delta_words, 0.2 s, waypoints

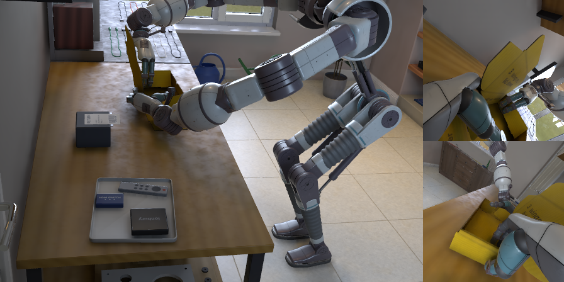R -188 829 1996, 2 100 -9, 21 -9 -97, 44, tips 21 26 153, 30 90 155, 6 91 154. L -148 813 1831, 16 10 98, 99 -8 -15, 119, tips 23 13 152, 30 -130 154, 5 -130 154. Base. Camera 1633, 4 48 88, 100 -9 0

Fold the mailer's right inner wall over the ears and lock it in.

R near 1 tipaway 0 close 3t500501500i500499500m500498500 L right 1 down 4 tipleft 1t491501499i500500500m500500500 B500500500
